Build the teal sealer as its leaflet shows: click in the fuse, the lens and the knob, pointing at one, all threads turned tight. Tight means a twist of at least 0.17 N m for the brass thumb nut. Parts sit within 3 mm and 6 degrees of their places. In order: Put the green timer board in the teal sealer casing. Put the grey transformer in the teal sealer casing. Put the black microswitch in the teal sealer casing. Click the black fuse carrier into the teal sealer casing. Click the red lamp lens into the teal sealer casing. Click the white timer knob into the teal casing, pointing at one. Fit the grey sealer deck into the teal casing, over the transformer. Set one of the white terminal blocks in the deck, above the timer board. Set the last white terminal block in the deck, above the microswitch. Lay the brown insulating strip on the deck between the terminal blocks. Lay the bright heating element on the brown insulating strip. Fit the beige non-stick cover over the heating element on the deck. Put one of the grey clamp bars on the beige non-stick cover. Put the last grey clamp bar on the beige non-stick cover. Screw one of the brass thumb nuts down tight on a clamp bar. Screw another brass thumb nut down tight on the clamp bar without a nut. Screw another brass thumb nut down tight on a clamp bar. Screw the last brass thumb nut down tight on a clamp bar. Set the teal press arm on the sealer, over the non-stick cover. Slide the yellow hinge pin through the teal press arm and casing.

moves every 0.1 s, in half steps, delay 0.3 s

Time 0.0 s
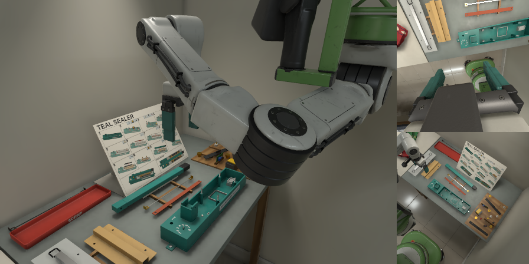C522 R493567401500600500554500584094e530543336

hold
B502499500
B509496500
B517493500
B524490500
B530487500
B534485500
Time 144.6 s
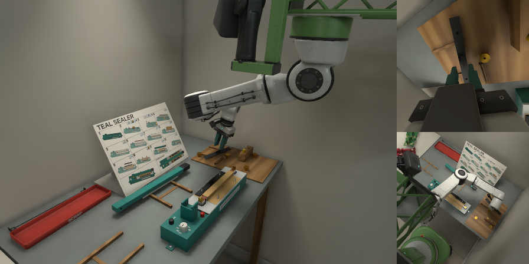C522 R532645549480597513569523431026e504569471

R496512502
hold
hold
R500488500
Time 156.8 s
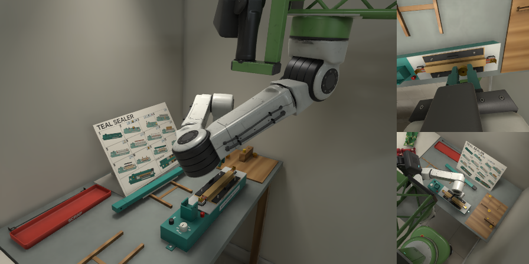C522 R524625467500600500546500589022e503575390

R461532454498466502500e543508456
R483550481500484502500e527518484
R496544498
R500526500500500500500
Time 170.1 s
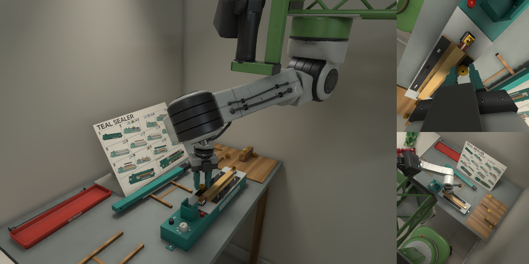C522 R509640450500600500405500470030e501547375

R500500500500458500500
R500500500500414500500
R500500500500394500500
R502500500500394500500e533560480
R502500500500394500500
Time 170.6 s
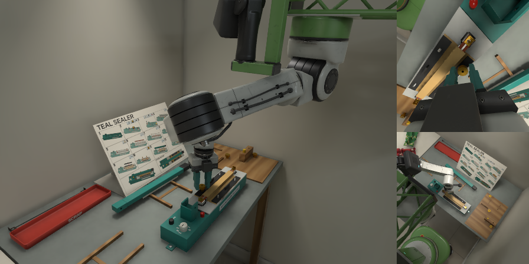C522 R509640450500600500409500459030e502548374

R500500500500392502500
R500500500500392500500
R500500500500394500500
R500500500500394500500
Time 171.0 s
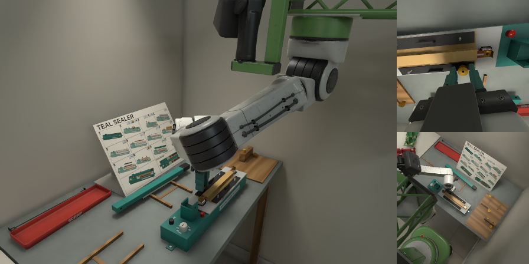C522 R509640450500600500463500407030e509560370

R500500500500394502500e544564499
R500500500500394500500
R500498500500394500500
R500500500500394500500
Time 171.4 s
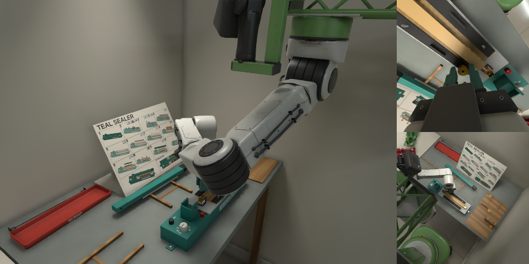C522 R509640450500600500540500409030e517572368

R502500500500394500500e535548510
R502500502500394500500e522530507
R500500500500400500500e508512504
R500498500500436500500
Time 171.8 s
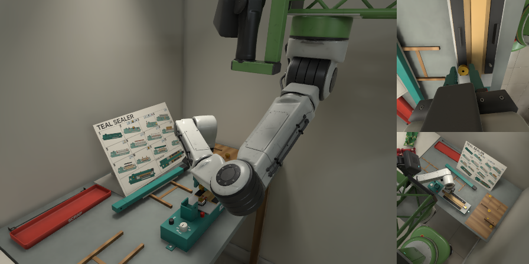C522 R509640450500600500593500464030e527586369

hold
hold
hold
R500500500500456500500e494492498
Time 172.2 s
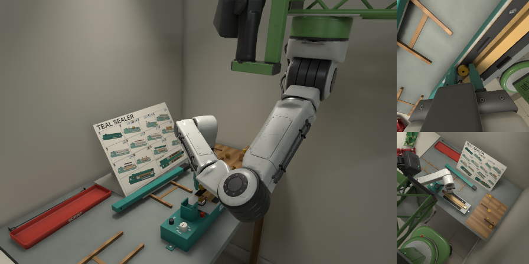C522 R509640450500600500596500529030e530590370

R500500500500412500500e494492498
R500500500500396500500e494492498
R500500500500394500500e498498500
R500500500502392500500e506506500
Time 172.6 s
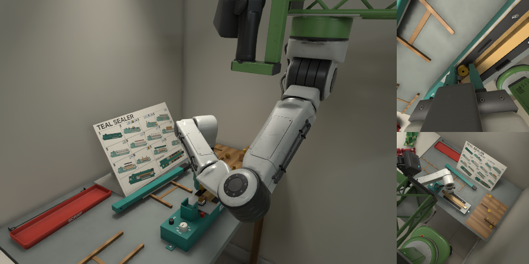C522 R509640450500600500591500541030e529590370

R500500500502392500500e504504500
R500498500500394500500e500502500
R500498500500394500500e498500502
R502500500500394500500e498496500
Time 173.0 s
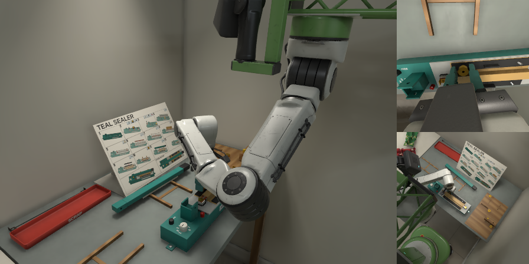C522 R509640450499600500536500593030e529589370

R502500500502394500500e500498500
R500500500502392500500e500498498
R500500500500400500484e504506502
R500498500500436500500
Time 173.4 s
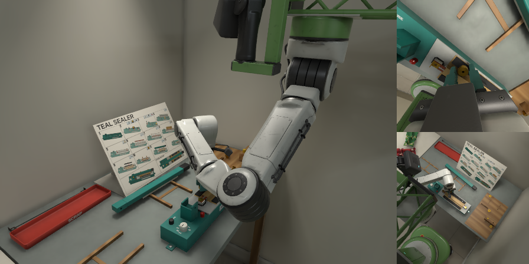C522 R509640450499600500460500592030e529589370

hold
hold
hold
hold
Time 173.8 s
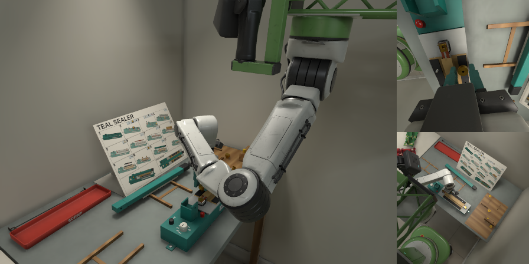C522 R509640450500600500412500547030e530591371

hold
hold
R500500500500544500500
R500500500500588500500e455444487
R500500500498606500500
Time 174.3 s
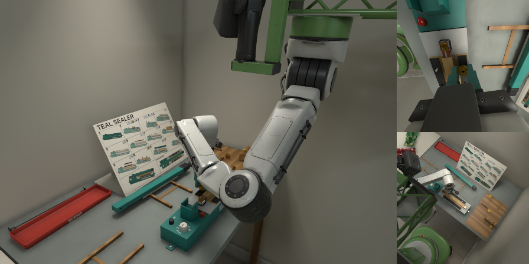C522 R509640450499600500411499546022e531591371

R500500500498606500500
R500500500498606500500
R500500500498606500500e454436501
R500500500498606500500
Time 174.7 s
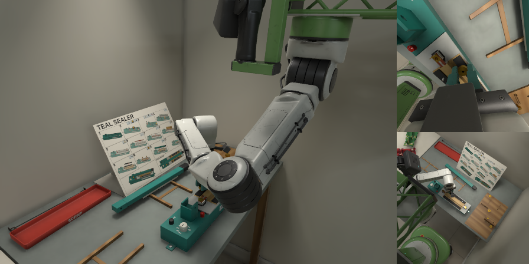C522 R509640450499600500453500588022e523582368

R500500500498606502500
R500500500498606502500e459438512
R500500500498608500500
R500500500498608500500
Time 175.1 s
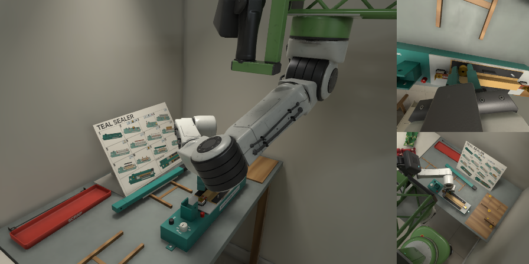C522 R509640450500600500529500596022e514569368

R500500500498606500500
R500500500498606502500e467444524
R500500500500606502500
R500500500500606500500e487476511
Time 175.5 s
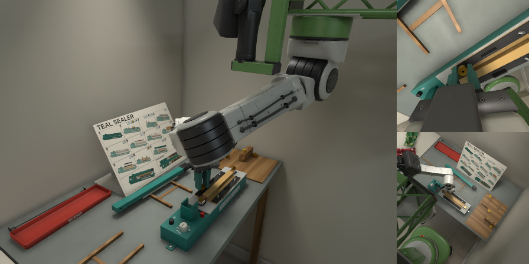C522 R509640450500600500588500547022e507557371

R500500500498600502500e498500502
R500500500500564502500
R500500500500524500500
hold
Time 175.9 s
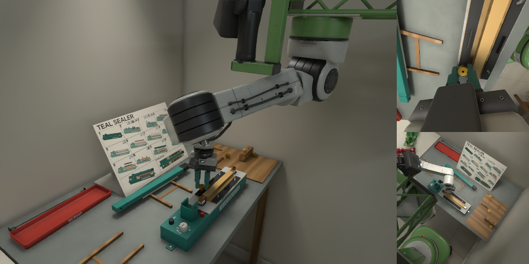C522 R509640450500600500596500472022e501547375

hold
R500500500500542500500e504508496
R500500500500586500500e502504500
R500500500500606500500e500498498
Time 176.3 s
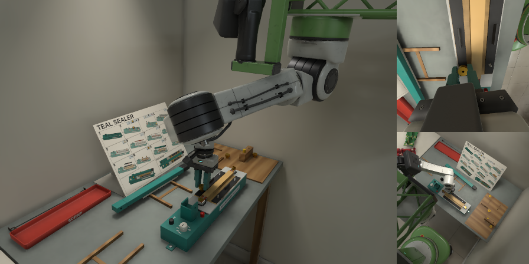C522 R509640450499600500589501454022e501547375

R500500500498606500490e498498500
R500500500498606500500e500504500
R500500500500606500500e502504498
R500500500500608500500e502504498
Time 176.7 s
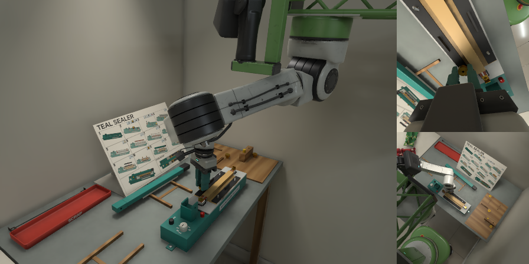C522 R509640450500600500547500412022e502548375

R498500500500608500500e498496506
R500500500500606502500e500500504
R500500500500606502500e498496504
R500500500498606500500e498500504
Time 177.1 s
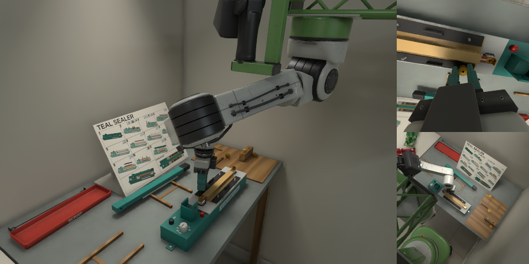C522 R509640450500600500471500404022e502548374

R500500500498600500510e498500506
R500500500500564500508
R500500500500524500500
hold
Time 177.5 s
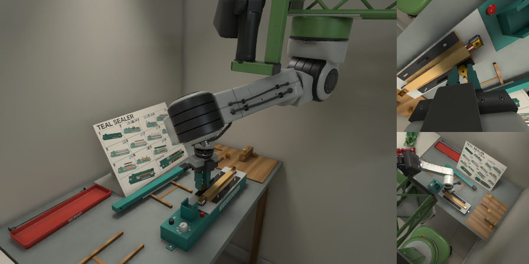C522 R509640450500600500412500452022e502547375

hold
hold
hold
hold
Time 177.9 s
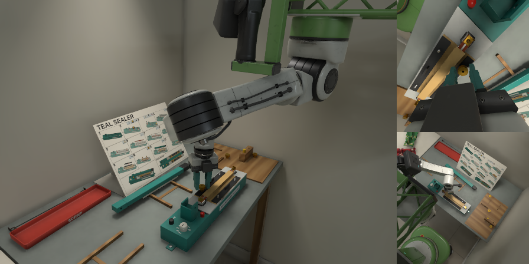C522 R509640450500600500405500470030e501547375

R500500500500458500500e515528487
R500500500500414500500
R500500500500394500500
R500500500500394502500
R500500500500394502500
R500498500502392500500
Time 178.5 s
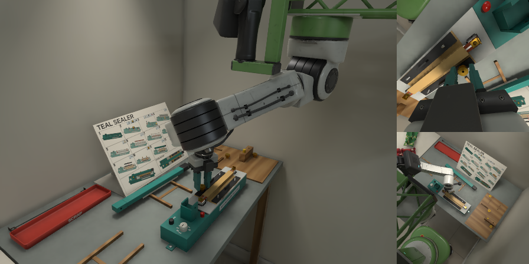C522 R509640450500600500418500442030e504552373

R500498500502392500500
R500500500500394500500e539564492
R500500502500394500500
R500500500500394500500
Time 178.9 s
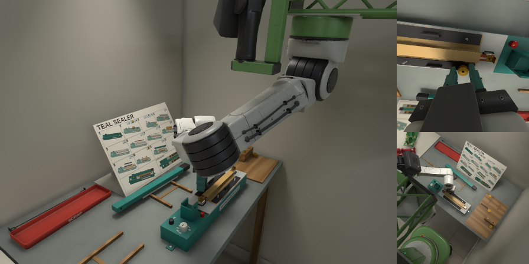C522 R509640450500600500483500401030e511563369

R502500500500394500500
R502500500500394500500
R500500500500394500500e549566513
R500500500500394500500e539550512
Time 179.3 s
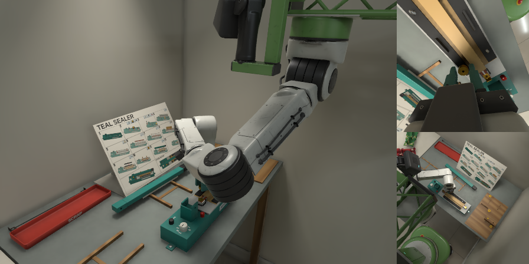C522 R509640450500600500558501418030e519576368

R500500500500394500500e514518507
R500500500500400500500e506506504
R500500500500436500500
hold
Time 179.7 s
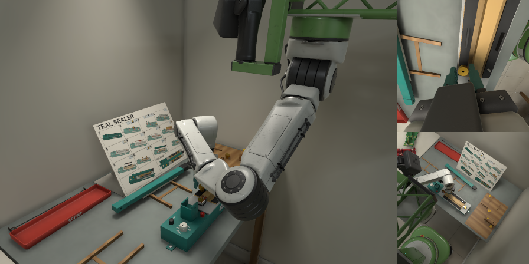C522 R509640450500600501599500483030e529589370

hold
hold
R500498500500456500500e494496500
R500498500500412500500e494496500
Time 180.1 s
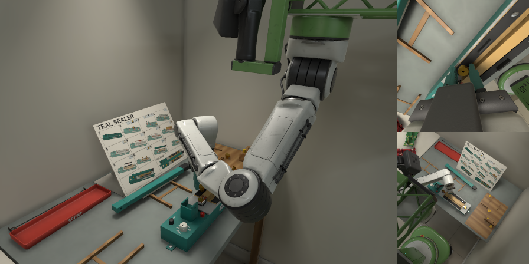C522 R509640450499600500595500531030e530590370

R502500500500396500500e494494500
R502500500500394500500e498498500
R500500500502394500500e500498498
R500500500502394500500e504504500
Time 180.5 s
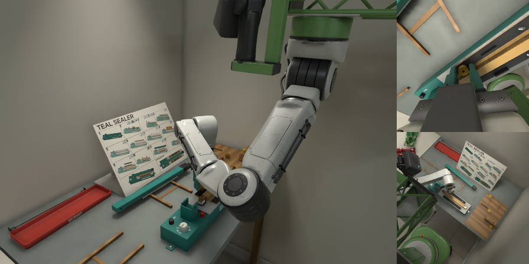C522 R509640450499600500581501558030e529590370

R500498500500392500500e500500500
R500498502500392500500e498500502
R500500500502394500500e500500500
R500500500502394500500e504504500
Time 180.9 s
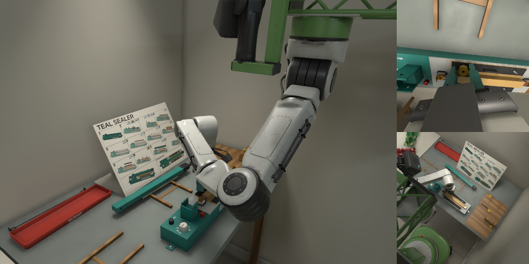C522 R509640450499600500517500598030e529590370

R500500500500392500500e500500500
R500500500500400500484e506506502
R500500500500438500500
R502498500502476500500
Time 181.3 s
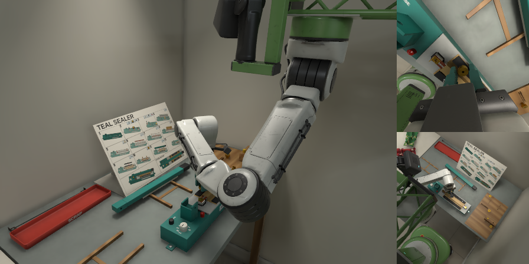C522 R509640450499600500442499582030e530590370

hold
hold
hold
hold
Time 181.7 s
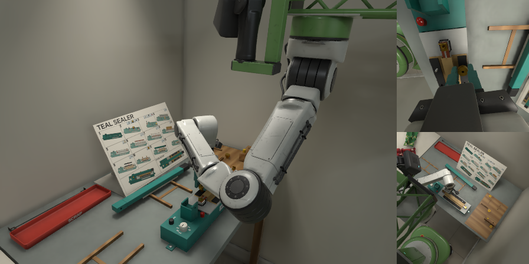C522 R509640450499600500411499546023e531592371

R500500500500544500500e474470493
R500500500498588500500
R500500500498606500500
R500500500498608500500e448434493
R500500500498608500500
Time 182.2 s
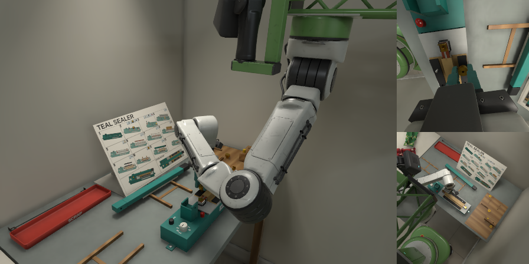C522 R509640450499600500417499556022e529589370

R500500500498606500500
R500500500498606500500
R500500500498606502500e455436509
R500500500498606502500
